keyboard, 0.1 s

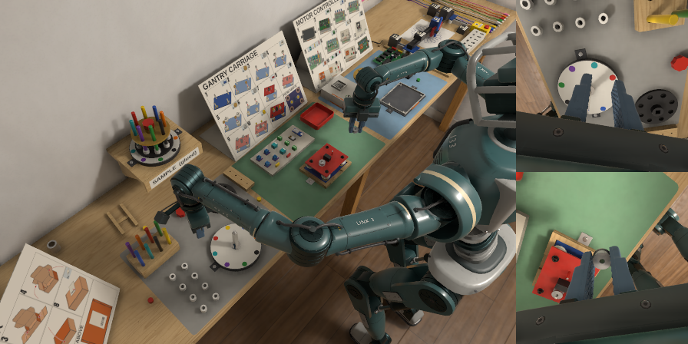R 328 977 964, 0 100 0, 100 0 -1, 20. L -164 933 548, -1 100 -1, -41 1 91, 26. Base. Camera 1946, 0 78 62, 100 0 0

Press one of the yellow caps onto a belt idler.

R> x20 B 0 17 -1.2
